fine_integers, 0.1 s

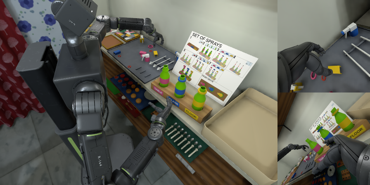R 375 -71 937, -14 99 0, 99 14 0, 81, tips 13 -10 103, 18 89 104, 3 90 105, -11 90 102, -24 88 86. L 543 505 924, 1 -1 -100, -93 -37 0, 56, tips 12 -5 104, 20 -74 106, 5 -73 106, -8 -34 56, -18 -33 50. Base. Camera 181 -604 1569, 12 69 -71, 98 -21 -4
37515,-7137,93667,-11049,-12710,-11035,8060,1259,-1036,10329,1770,8901,10426,334,8964,10528,-1052,8992,10217,-2364,8786,8575,54340,50471,92367,25970,-17585,158,5625,1242,-480,10437,2049,-7391,10561,519,-7338,10562,-812,-3408,5551,-1788,-3299,4994,0,0,0

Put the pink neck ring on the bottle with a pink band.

37505,-7151,93673,-11046,-12709,-11036,8060,1252,-1034,10329,1776,8898,10428,330,8961,10529,-1056,8989,10218,-2367,8783,8577,53323,57053,90856,27202,-15771,125,5646,1246,-477,10437,2047,-7409,10560,516,-7334,10566,-814,-3380,5468,-1771,-3300,5005,1,1,-3
